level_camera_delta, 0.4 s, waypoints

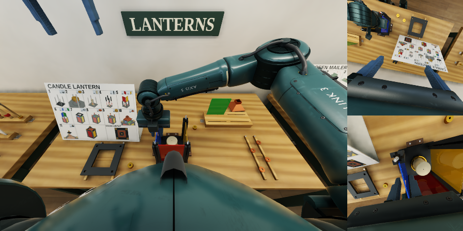R -69 411 263, 0 100 1, 100 0 -1, 23. L -250 73 354, 0 100 0, -100 0 0, 110. Base. Head 0 49. Camera 566, 0 75 66, 100 0 0

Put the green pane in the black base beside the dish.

R500497500500500500503 L500501500 B500500500
